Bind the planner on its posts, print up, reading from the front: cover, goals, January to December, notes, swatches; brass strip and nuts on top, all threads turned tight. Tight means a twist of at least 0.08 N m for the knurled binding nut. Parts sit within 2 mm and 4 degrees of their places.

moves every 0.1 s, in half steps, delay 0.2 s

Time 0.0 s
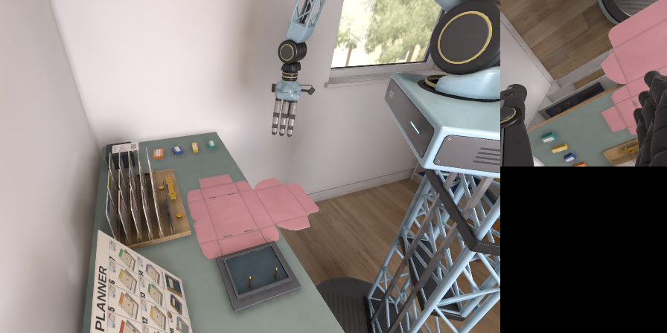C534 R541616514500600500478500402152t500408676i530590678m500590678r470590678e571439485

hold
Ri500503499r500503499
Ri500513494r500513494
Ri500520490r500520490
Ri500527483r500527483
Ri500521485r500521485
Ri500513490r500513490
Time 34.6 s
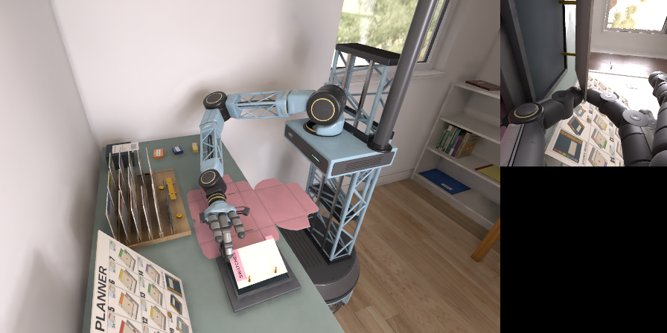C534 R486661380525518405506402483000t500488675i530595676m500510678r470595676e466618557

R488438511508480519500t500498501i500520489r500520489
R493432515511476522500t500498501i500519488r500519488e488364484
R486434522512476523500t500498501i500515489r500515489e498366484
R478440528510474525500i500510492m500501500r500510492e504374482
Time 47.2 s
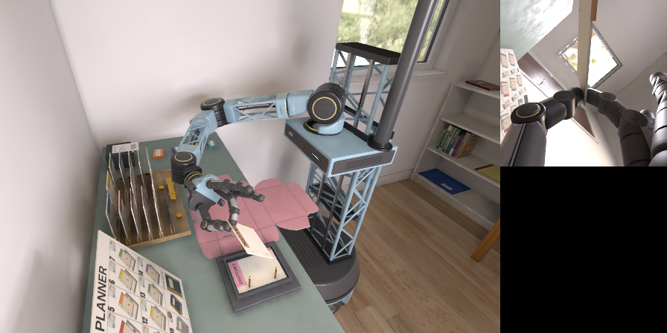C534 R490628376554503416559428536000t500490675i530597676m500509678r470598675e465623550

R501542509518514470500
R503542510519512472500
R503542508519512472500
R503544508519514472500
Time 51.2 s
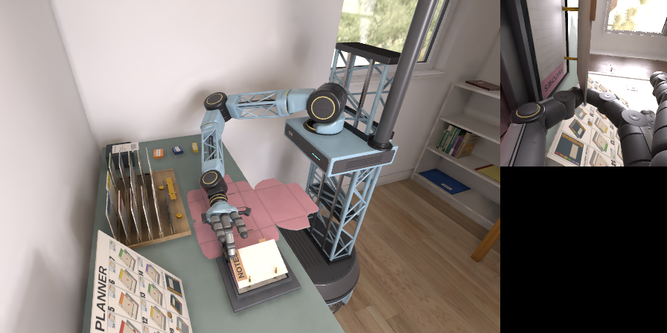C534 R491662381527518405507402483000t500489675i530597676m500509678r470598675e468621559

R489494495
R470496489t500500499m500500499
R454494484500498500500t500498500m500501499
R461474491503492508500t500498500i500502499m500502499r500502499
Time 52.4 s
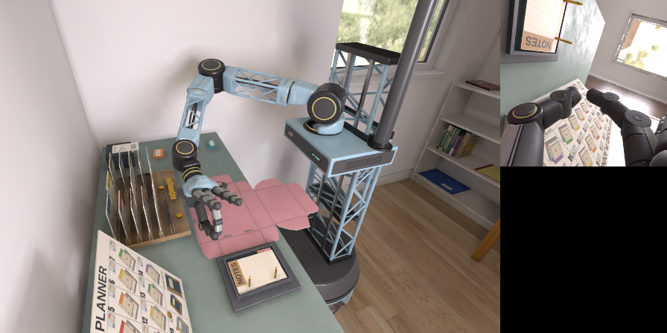C534 R478640386545540420540411478006t500485676i530622659m500514678r470622660e463576550

R450476536511474526500
R445480537513474525500r500501499
R445482537513472525500
R445484537513472525500
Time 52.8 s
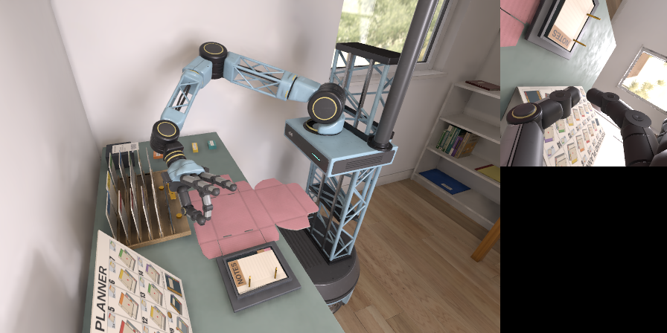C534 R467635394550555433561423481007t500484676i530624657m500514678r470624657e464562546

R445486540511472526500
R445486540511472526500
R446486538513474525500
R445486537514474527500
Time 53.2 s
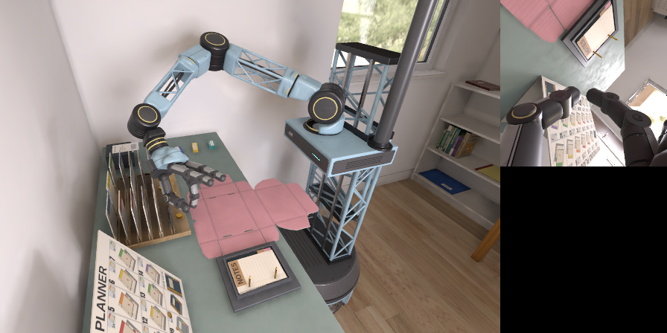C534 R457632402551568447575435489007t500484676i530624657m500514678r470625657e465555542

R446486538514472527500
R446486538514472527500
R446488538511474526500
R446486538511474526500
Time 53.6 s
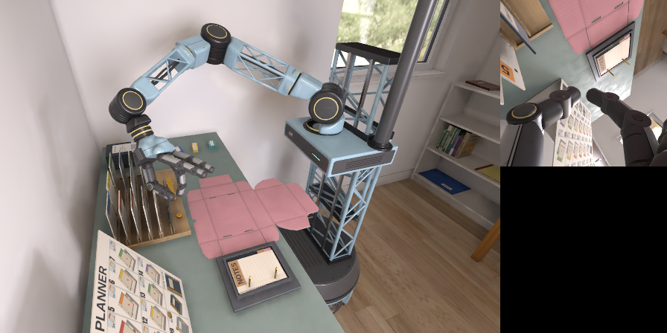C534 R445629410545581463587451500007t500484676i530624657m500514678r470625657e467547536

R445486540514474527500
R446488538514472527500
R446490538513472528500
R444490538513474528500
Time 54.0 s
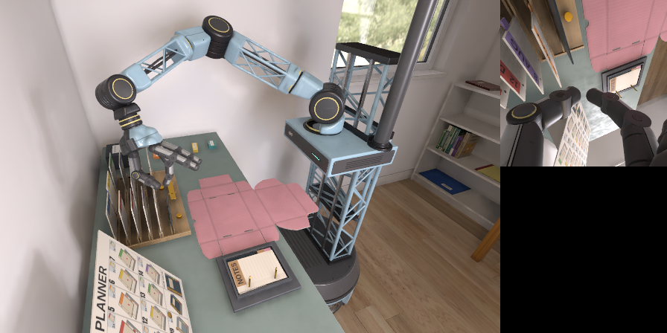C534 R433625419535591478594468514007t500484676i530624657m500514678r470625657e469541531

R438496534513474528500
R428510522512476523500
R418526512510480520500e484522467
R427538498
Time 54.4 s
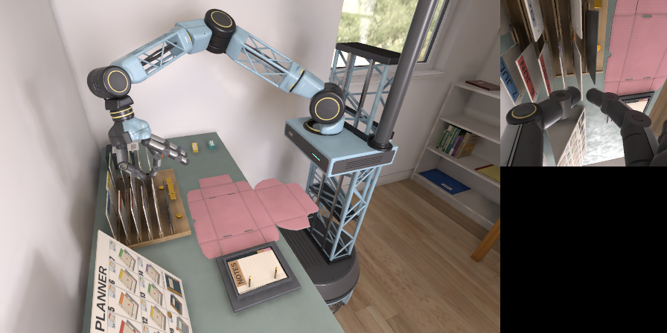C534 R421623427519598491594484531007t500484676i530624657m500514678r470625657e471535528

R446538490503496505500
R471524491
R489512495
hold
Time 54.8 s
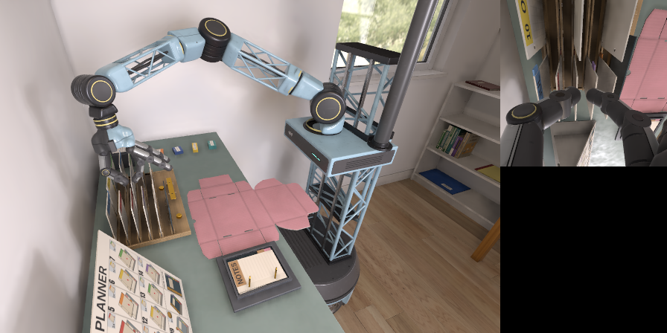C534 R407630426514599496592488537007t500484676i530624657m500514678r470625657e467542520

hold
hold
hold
R502514499
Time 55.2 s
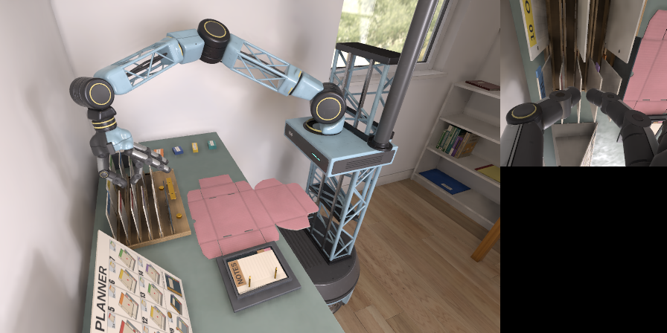C534 R406631426513599496592489537007t500484676i530624657m500514678r470625657e466542519

R500532497
R499540496
R499536498
R500528500
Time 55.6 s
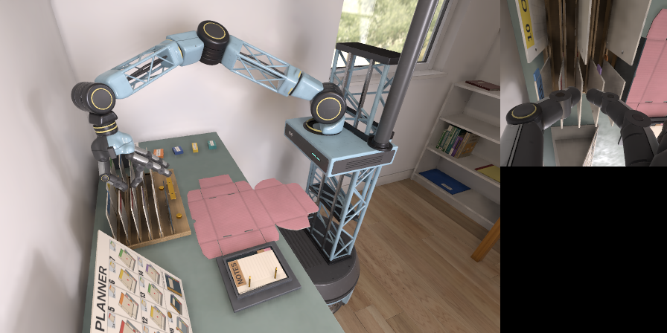C534 R406636425513599496592489537007t500484676i530624657m500514678r470625657e465545519

R501522502
hold
R500504500
hold
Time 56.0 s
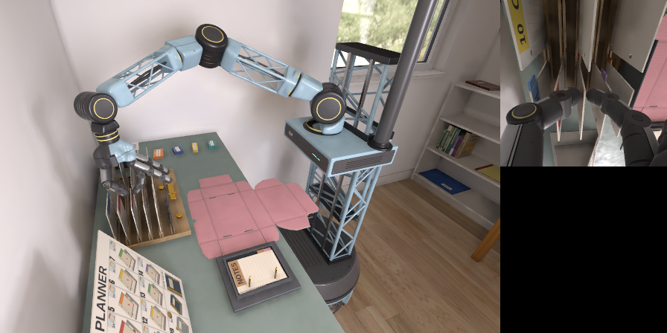C534 R406640425513599496592489537006t500485675i530624657m500514678r470625657e465546518

hold
R500504500t500500501m500498500
R500506500t500503501m500494500
Rt500503501
R500502500t500504500m500495499
R500496500t500502499i500500501m500493497r500499501
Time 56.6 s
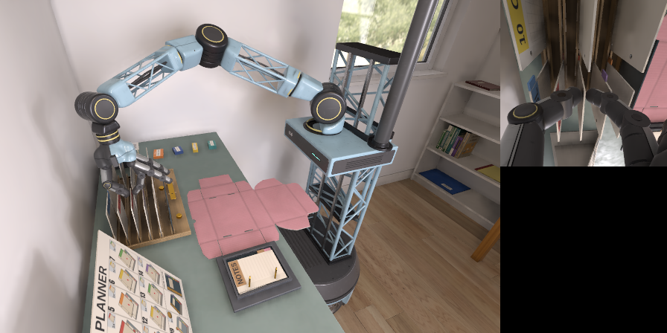C534 R406641425513599496592490537002t500486675i530624657m500512679r470625657e465546519

R500486500t500509495i500495504m500483491r500495504
R500466500t500516492i500493506m500473485r500493506e505490504
R500446500t500517491i500492506m500472484r500492506e508482504
R500424500i500492506m500473485r500492506e513472501
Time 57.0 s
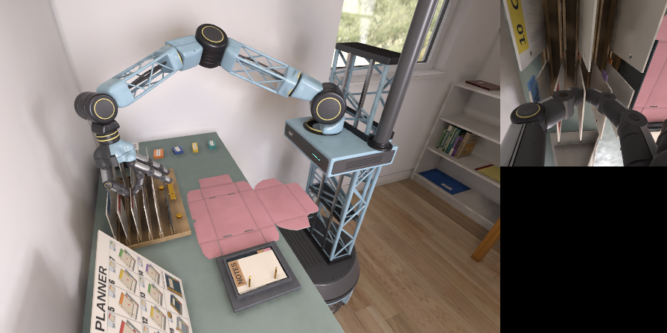C534 R406639425513599496592489537000t500488675i530622659m500509678r470622660e465545519

R500408500i500492506r500492506
R500400500i500492505r500492505
R500400500i500492505r500492505
R506402501i500492505r500492505
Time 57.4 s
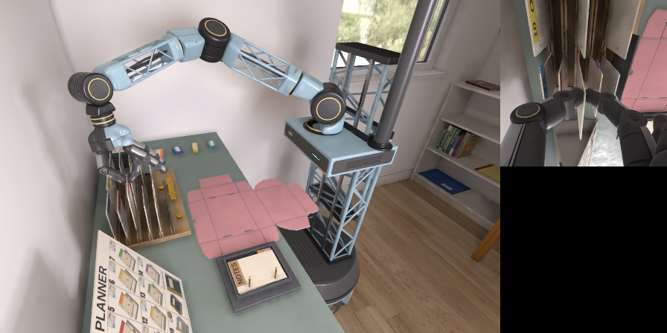C534 R406625425513599496592490537000t500489675i530613666m500509678r470613666e467540519

R516406506500500500500i500492505r500492505e523460505
R539418516i500492504r500492505e529454526
R556436524i500492504r500494503
R542462517
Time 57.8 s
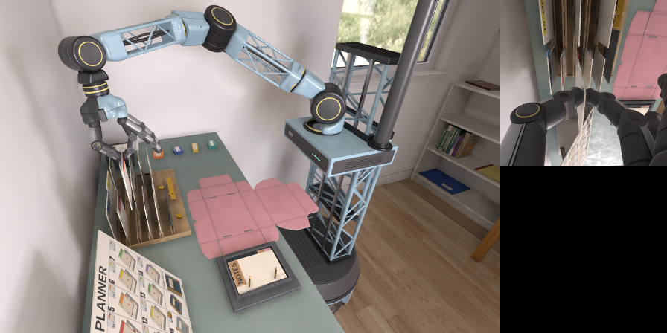C534 R409601426513599496592490537000t500489675i530602673m500509678r470602673e474528520

hold
R499504498i500498501r500498501
hold
hold
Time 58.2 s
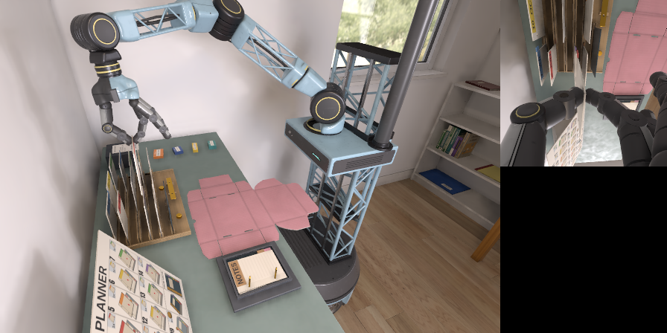C534 R416595429512599496592490537000t500489675i530596676m500509678r470597675e477523524

hold
R529498479487496492500t500512495i500499500m500479490r500499500
R558494458474494484500t500509496m500484493
R570492450470492482500t500506498m500488495r500499500
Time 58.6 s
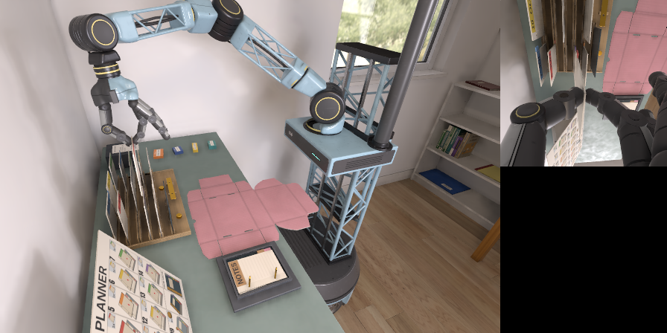C534 R416595428513599495592489537000t500489675i530595676m500509678r470596676e477524525

R569492448469492481500t500505498m500491496
R570494447469492481500t500504499i500501500m500492497e482540537
R570494450469492481500t500503499i500503499m500494498r500503499
R570496450469490481500i500506497m500495498r500506497
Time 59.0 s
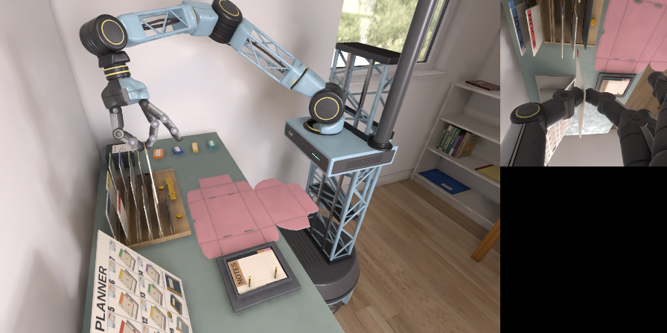C534 R429594418525594478589487544000t500488675i530594676m500509678r470594676e476527530

R569500448468490479500t500502499i500508496r500509496
R570506447468492479500i500509495m500496498r500509495
R569510448466492480500i500509495r500508495
R570512447466492480500t500502499i500507496r500507496
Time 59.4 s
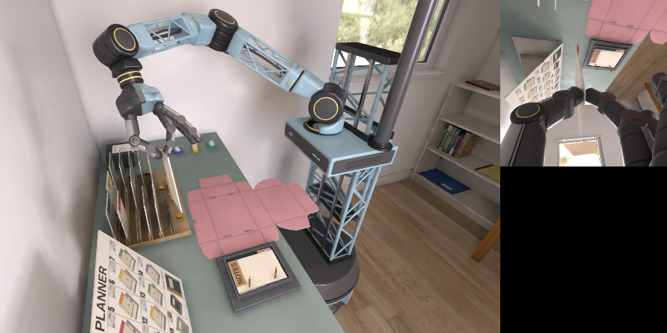C534 R444593407539583461584486553000t500488676i530600674m500510678r470600674e472537536

R570516447468492479500i500506497m500497499r500506496
R569522445469492481500i500505497r500505497
R570526447469492481500r500504497
R570530447469492481500i500502498
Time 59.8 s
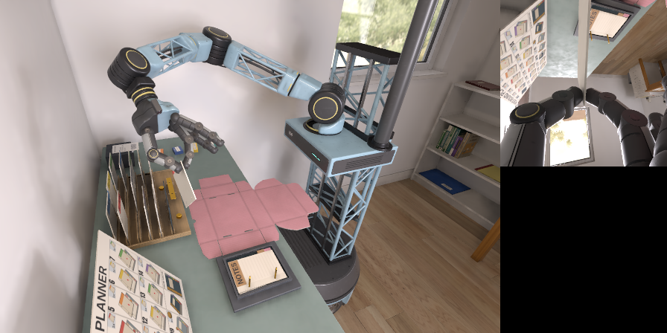C534 R460596395552567447578487561000t500487676i530610668m500510678r470609669e466552540

R570532447466492480500i500502498r500502498
R571534444466492480500r500502499
R569532445469492481500i500502499
R561528454474494484500
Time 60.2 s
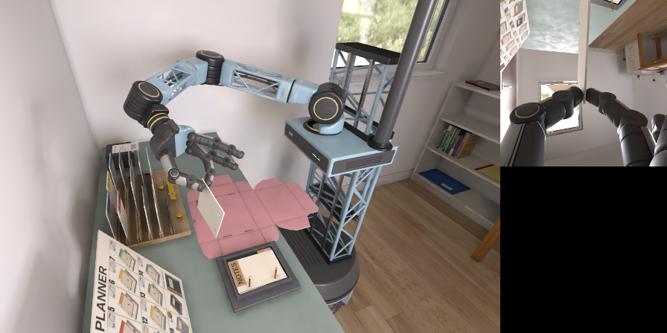C534 R477602382565543437572492569000t500488676i530613666m500510678r470613665e459580537

R546522465479496488500e496628474
R524512483487498492500e500596483
R508504494e502544496
R503498500e500504500
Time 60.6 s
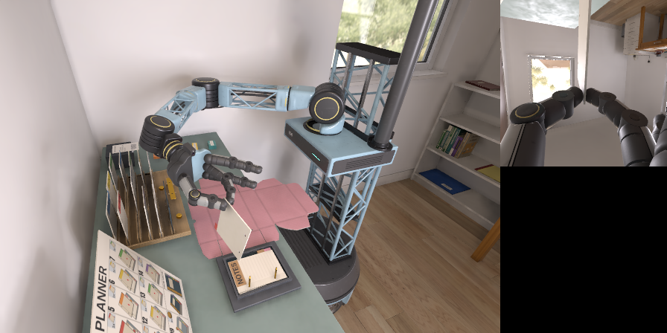C534 R488607373571525434568497573000t500488676i530615665m500510678r470615665e457603532

Re500500500
hold
hold
Rt500506498m500490496e500510497
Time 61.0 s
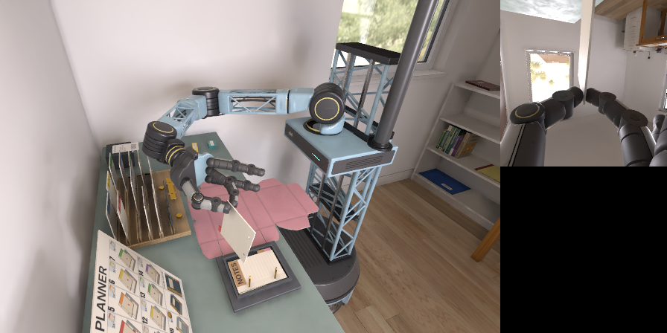C534 R489607373571523434568498573000t500488676i530615665m500510678r470615665e457604532

R500500500502500499500t500513494i500497502m500480490r500497502e502520499
R501506502504502492500t500519490i500493505m500470483r500494504e503530500
R502516503508506484500t500519490i500492505m500470483r500492505
R501524504514510478500i500492505r500492505e507526520
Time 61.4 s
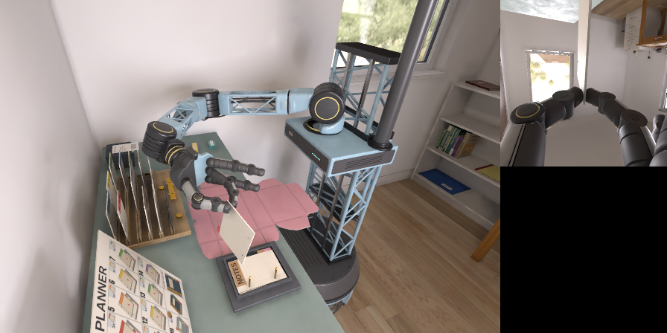C534 R489607373571524434568497573000t500488675i530614665m500509678r470614665e457606532

R499528506517514473500i500492505r500492505
R500530507518514470500i500492505r500492505
R500530507516514471500
R502530506516514471500
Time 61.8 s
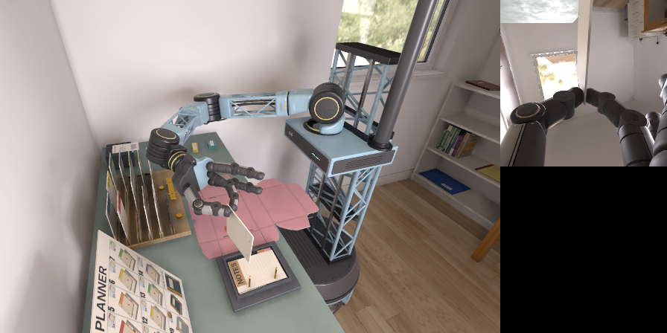C534 R489612373570519431572480567000t500489675i530605672m500508678r470605671e459611535

R502530506518514470500
R502530506518514470500
R500532507519514472500
R501532509519514472500
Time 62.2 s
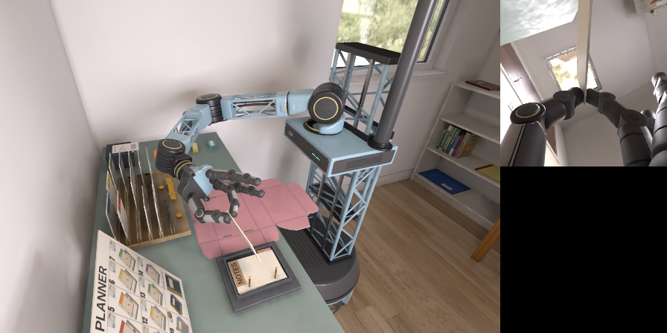C534 R489619375565512425570453553000t500489675i530599675m500508678r470599675e461615542

R502532506516512471500
R502534506516512471500
R500536507518514470500
R501538509519514472500
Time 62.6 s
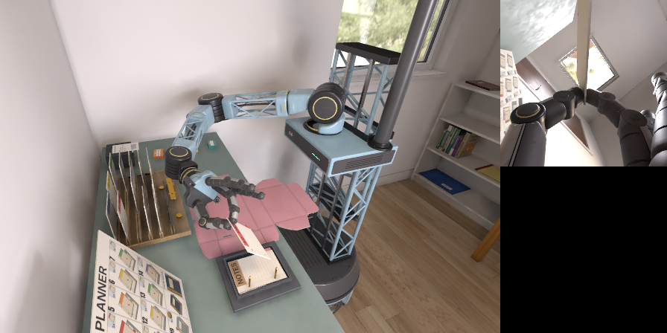C534 R489625376560509421564435541000t500489675i530599675m500508678r470599675e462616546

R504540509517514473500
R501540509517514473500
R503542508518514470500
R501544509518514470500
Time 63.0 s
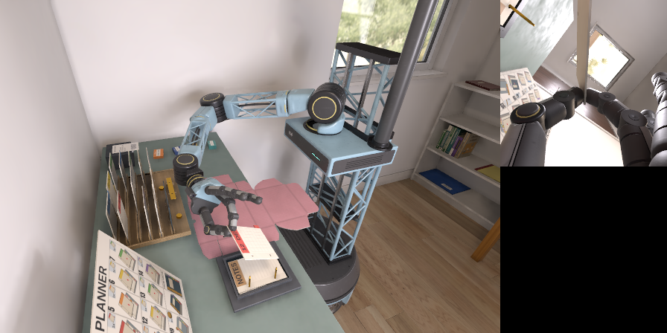C534 R489633377554508416551418525000t500489675i530599675m500508678r470599675e464618550

R501544509518514470500
R503544510519514472500
R503544508519514472500
R503542508517514473500
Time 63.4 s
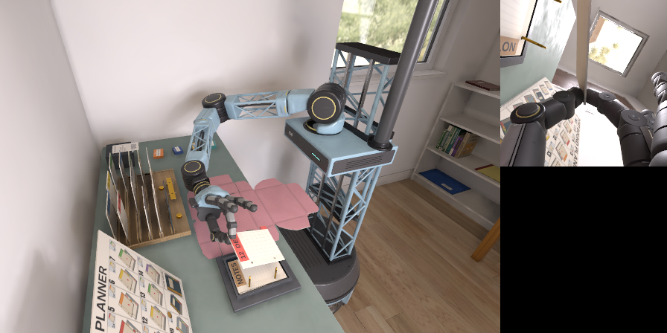C534 R490642379546508412533406509000t500489675i530599675m500508678r470599675e466620554

R503542508517512473500
R500534507514510475500
R501526504512508482500
R502514503506506491500
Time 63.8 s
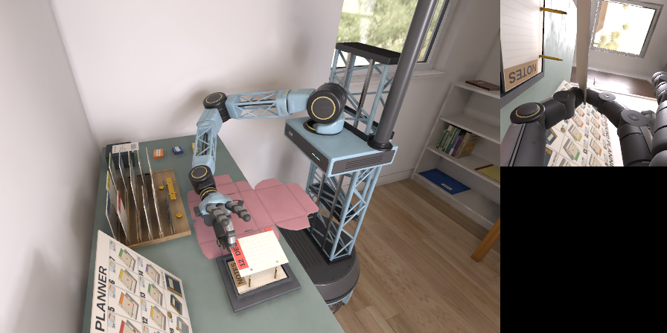C534 R490652381539511409512401494000t500489675i530599675m500508678r470599675e467620557

hold
hold
hold
R500506500
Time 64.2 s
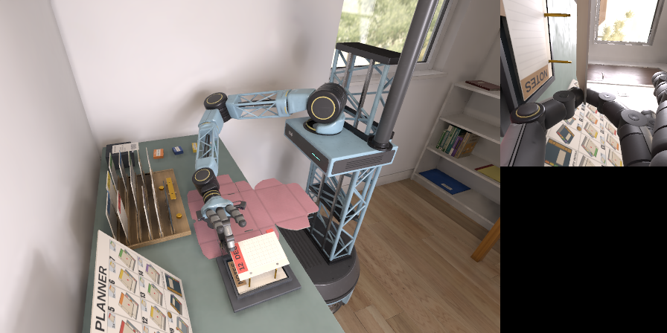C534 R490655382536512407503401489000t500489675i530599675m500508678r470599675e467621558

R501510502499502498500
R501510502497504500500
R501506502
hold
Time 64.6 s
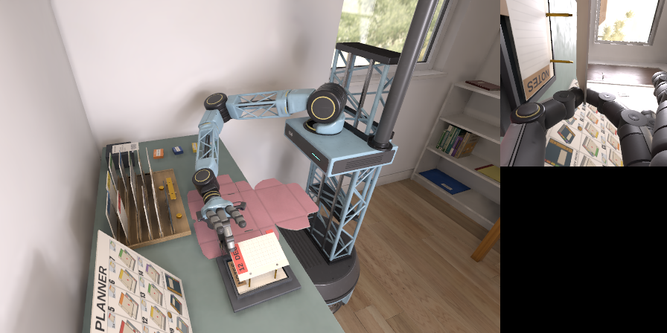C534 R490656382536512407503401489000t500489675i530599675m500508678r470599675e468622558

hold
hold
R500504500
R500506500499502498500
R500508500
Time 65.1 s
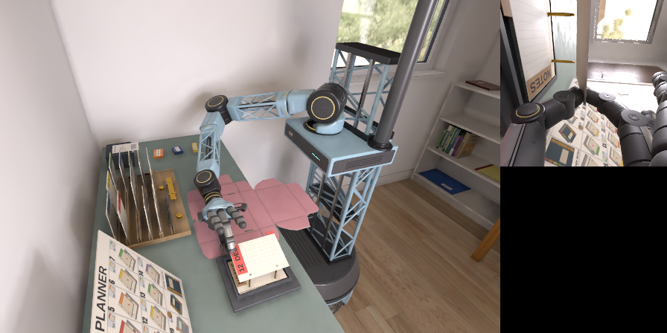C534 R490657382534511407503401490000t500489675i530599675m500508678r470599675e469624559

R500510500
R500514500
R500516500
R502512499504500502500
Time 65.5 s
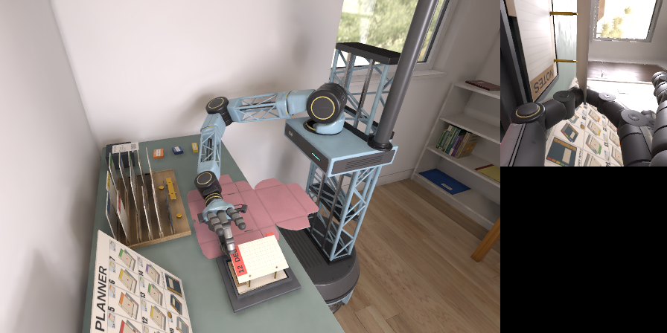C534 R490659382534510406502401490000t500489675i530599675m500508678r470599675e470627559

R502508499507500503500
R502504499510500503500
R502504499510500503500
hold
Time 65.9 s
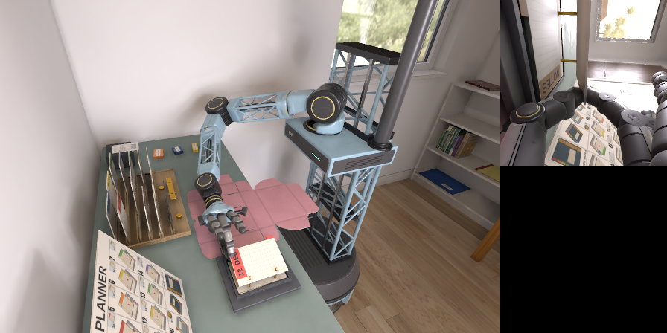C534 R490661382533513407503401488000t500489675i530599675m500508678r470599675e469626559

hold
hold
R500500500
Rt500514494m500477489r500499500
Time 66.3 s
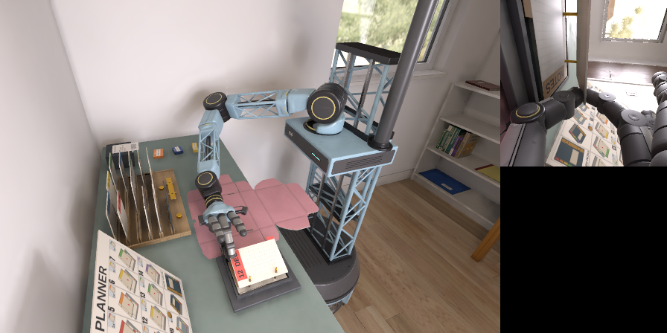C534 R490662381533517407505401484000t500489675i530599675m500508678r470599675e467620557

Rt500505498m500492497r500499500
R499498498t500499500m500501500r500501500
R496494498r500501500
R488494497
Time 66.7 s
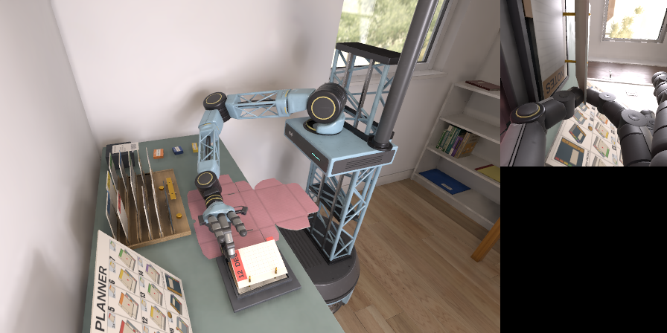C534 R490662381533517407505401484000t500489675i530599675m500509678r470598675e467620557

R470496489t500499499m500500499
R457494484501498502500t500498499m500501499
R461474491503492508500t500498500i500503498m500502500r500503498e479436474
R478450504504484516500i500513492m500503501r500512492e476400478
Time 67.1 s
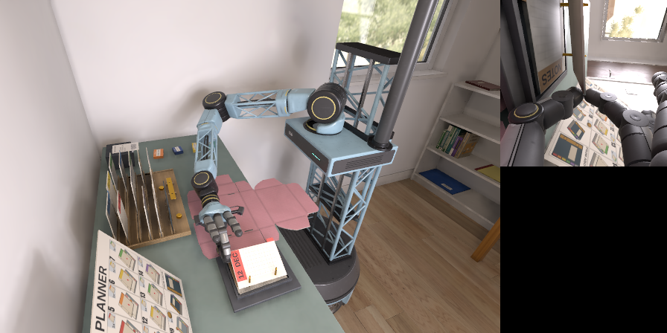C534 R486661380533517407505401484000t500487675i530599675m500510678r470599675e466619556

R489432513509478523500t500499501i500516490r500515491e482386486
R491428519510476525500t500498501i500516489m500502500r500516489
R487432527510476525500i500513490r500513490
R481440536510474527500i500509492r500505496
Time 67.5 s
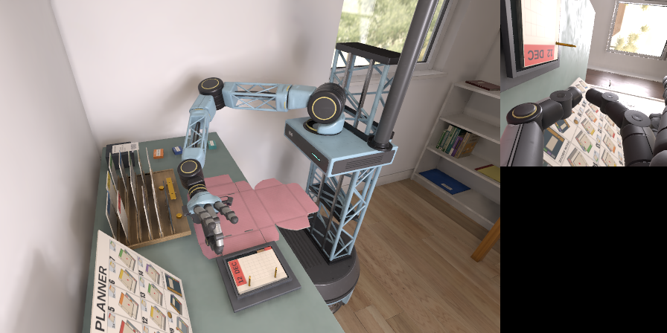C534 R481650381542526413520404481005t500485675i530612667m500513678r470613667e462602552

R473450544510472527500i500506495
R466460552511472526500r500505496
R458470558510474525500r500505495
R454474563510474525500
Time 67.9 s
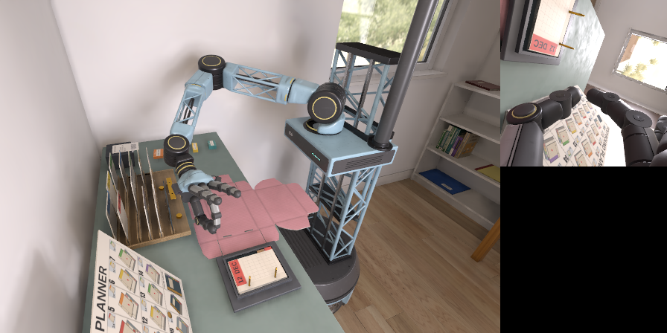C534 R476638391551543426544413480006t500484675i530624657m500514678r470620661e463573550

R450480568511472526500r500505496
R449484569511472526500r500505496
R450486571511474526500i500501499
R448486572511474526500
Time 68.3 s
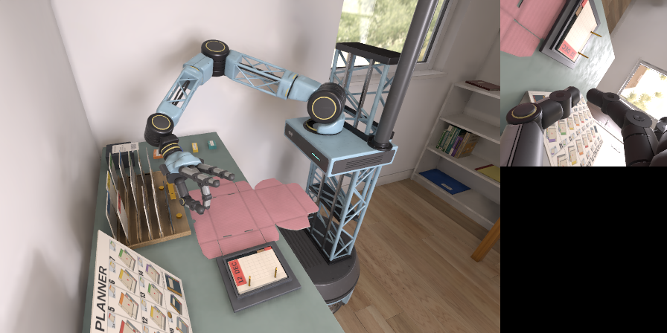C534 R466634405554558440564424484006t500484675i530624657m500514678r470622659e466561551

R448484572513472528500
R448486572513472528500
R450486571511474526500
R450486571511474526500
